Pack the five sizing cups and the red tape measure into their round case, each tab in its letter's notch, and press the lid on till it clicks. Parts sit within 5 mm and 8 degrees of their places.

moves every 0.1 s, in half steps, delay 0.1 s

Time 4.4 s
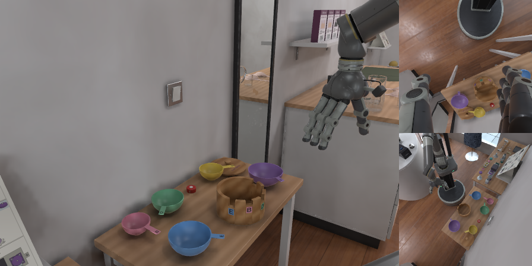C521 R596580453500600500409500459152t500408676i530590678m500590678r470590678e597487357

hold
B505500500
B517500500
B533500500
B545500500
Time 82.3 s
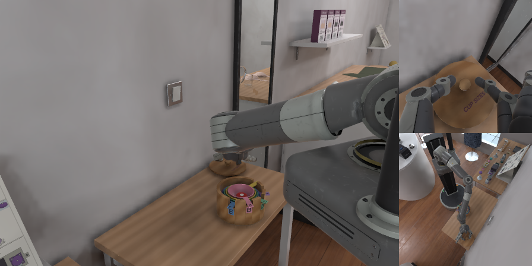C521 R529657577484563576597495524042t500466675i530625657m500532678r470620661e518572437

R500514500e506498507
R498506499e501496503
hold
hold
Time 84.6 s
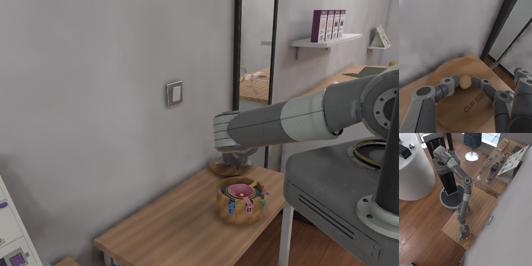C521 R529661577484563576597495524022t500476675i530608669m500521677r470604672e520573439

R501494498i500492505
R501482496e489498489
R499460487e475494475
R499438470e458486460
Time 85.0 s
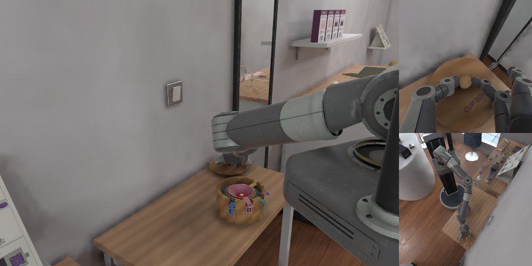C521 R529659576484563576597495524022t500476675i530600675m500521677r470605672e519573438

R501420455e446478446
R502412447e444468446
R502414441500502500500
R504418431
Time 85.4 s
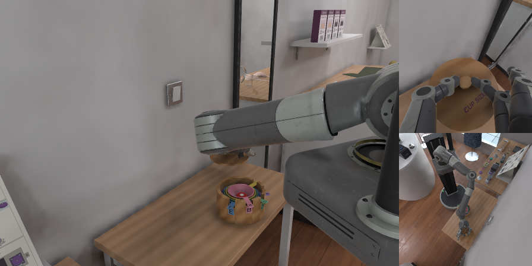C521 R530641566484563576597495524022t500476675i530599675m500521677r470605672e508568427

R503434417
R503458405
R504478398
R503490394500502500500
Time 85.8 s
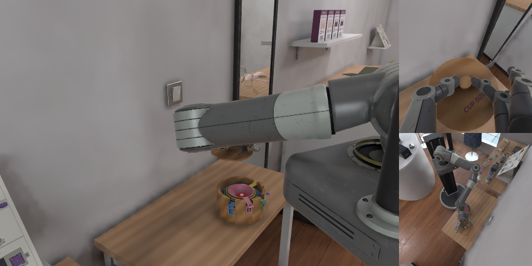C521 R531629546485563577597495524022t500476675i530599675m500521677r470605672e497560412

R504498392
R504500392
R504502392498502499500
R504500392
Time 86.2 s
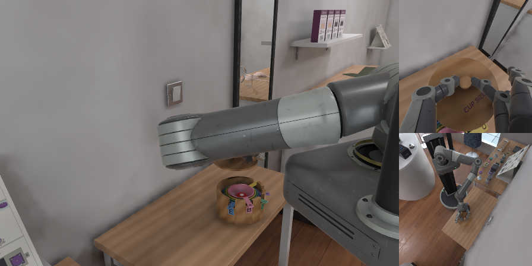C521 R532628522486562577597495522022t500476675i530599675m500521677r470605672e491559391

R504500392
R504502392e506516388
R505512407
R504528431e509508433
